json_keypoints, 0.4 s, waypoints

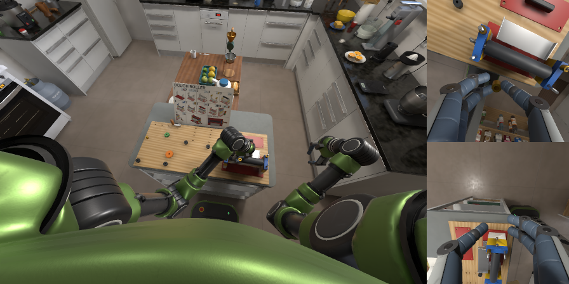R 425 -441 1163, 0 0 -100, -99 -14 0, 32, tips 0 -25 146, 12 24 146, -12 24 147. L 386 -96 1129, 0 1 -100, 25 -97 -1, 14, tips 0 13 146, 12 -22 147, -12 -14 147. Base. Head 8 62. Camera 97 7 1825, 47 6 -88, 13 -99 0
{"right": {"points": [425.6, -441.0, 1283.4, 451.4, -437.8, 1163.3, 399.5, -444.9, 1163.4], "thumb": [0.0, -25.2, 145.7], "index": [11.5, 24.5, 146.5], "middle": [-11.5, 24.0, 147.1]}, "left": {"points": [386.4, -96.8, 1249.2, 390.6, -112.5, 1129.1, 382.1, -79.3, 1129.4], "thumb": [0.0, 13.1, 145.8], "index": [11.5, -22.2, 146.9], "middle": [-11.5, -14.2, 147.1]}, "base": [0.0, 0.0, 0.000], "head": [0.133, 1.081]}

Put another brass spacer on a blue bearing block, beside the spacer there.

{"right": {"points": [425.5, -440.9, 1283.3, 451.4, -437.8, 1163.3, 399.3, -445.0, 1163.4], "thumb": [0.0, -25.3, 145.7], "index": [11.5, 24.3, 146.5], "middle": [-11.5, 23.7, 147.1]}, "left": {"points": [381.9, -249.2, 1237.5, 382.6, -259.1, 1117.5, 381.3, -239.2, 1117.5], "thumb": [0.0, 10.2, 144.8], "index": [11.5, -22.1, 147.0], "middle": [-11.5, -7.6, 144.7]}, "base": [0.0, 0.1, 0.000]}
